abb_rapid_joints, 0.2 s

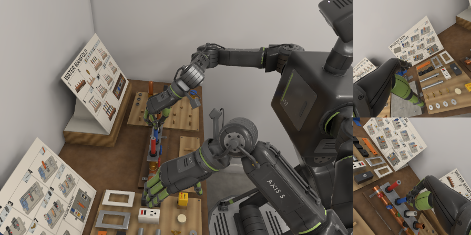R joints 78 25 -74 99 45 -85 55, 552 -46 1018, 6 -8 -99, 98 21 4, 0, tips 15 38 125, 23 50 126, 6 57 126, -10 41 60, -21 40 55. L joints 74 59 -50 107 64 -90 39, 519 299 1113, 0 0 -100, -100 0 0, 96, tips 15 12 123, 21 -106 124, 4 -106 125, -13 -107 122, -28 -104 102. Torso joints 449. Base. Camera 584 650 1635, -11 -76 -64, -99 8 8
T_ROB_R: MoveAbsJ [78.1,24.8,-74.0,99.2,44.9,-85.0,55.4], vmax, fine, tool0;
T_ROB_R: g_MoveTo 0.2;
T_ROB_R: Set_thumb [14.8,38.4,124.7];
T_ROB_R: Set_index [23.5,49.9,125.5];
T_ROB_R: Set_middle [6.0,57.1,125.8];
T_ROB_R: Set_ring [-10.0,41.4,60.4];
T_ROB_R: Set_little [-21.2,39.8,54.8];
T_ROB_L: MoveAbsJ [74.4,58.6,-49.6,106.8,64.4,-90.1,38.7], vmax, fine, tool0;
T_ROB_L: g_MoveTo 96.0;
T_ROB_L: Set_thumb [15.0,12.0,123.1];
T_ROB_L: Set_index [21.1,-105.6,124.2];
T_ROB_L: Set_middle [4.0,-106.2,125.3];
T_ROB_L: Set_ring [-12.6,-106.9,121.5];
T_ROB_L: Set_little [-28.1,-104.4,102.2];
Set_torso [448.6];
Set_base [0.0,0.0,0.0];

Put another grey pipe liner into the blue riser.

T_ROB_R: MoveAbsJ [77.5,24.8,-74.4,99.2,44.2,-84.5,55.6], vmax, fine, tool0;
T_ROB_R: g_MoveTo 0.0;
T_ROB_R: Set_thumb [15.9,43.7,123.5];
T_ROB_R: Set_index [24.3,52.7,125.1];
T_ROB_R: Set_middle [5.7,52.8,123.9];
T_ROB_R: Set_ring [-10.0,41.5,60.4];
T_ROB_R: Set_little [-20.7,39.8,54.9];
